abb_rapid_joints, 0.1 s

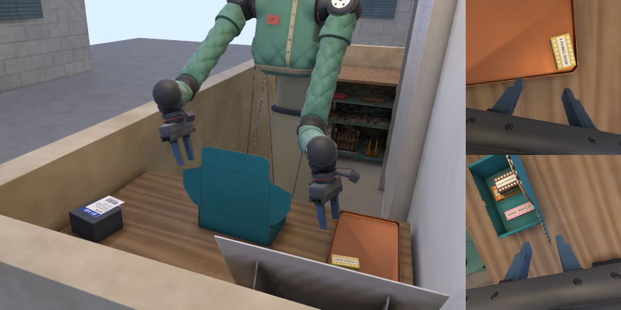R joints 49 7 -39 69 47 -94 -51, 928 38 234, 2 31 -95, 100 -5 0, 40. L joints 28 -1 22 81 -24 -98 54, 831 482 110, 5 25 -97, 98 -19 0, 64. Torso joints 944. Base. Camera 1795 709 709, -80 -46 -39, -51 86 2
T_ROB_R: MoveAbsJ [48.7,6.7,-38.8,68.8,47.4,-93.8,-50.9], vmax, fine, tool0;
T_ROB_R: g_MoveTo 40.1;
T_ROB_L: MoveAbsJ [28.2,-1.1,22.3,80.8,-23.6,-97.5,53.7], vmax, fine, tool0;
T_ROB_L: g_MoveTo 63.9;
Set_torso [944.3];
Set_base [0.0,0.0,0.0];

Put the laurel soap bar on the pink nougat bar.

T_ROB_R: MoveAbsJ [48.7,6.8,-38.8,69.0,47.4,-93.9,-50.8], vmax, fine, tool0;
T_ROB_L: MoveAbsJ [33.7,-0.4,25.7,71.4,-28.6,-95.4,67.3], vmax, fine, tool0;
Set_base [0.0,-0.1,0.0];
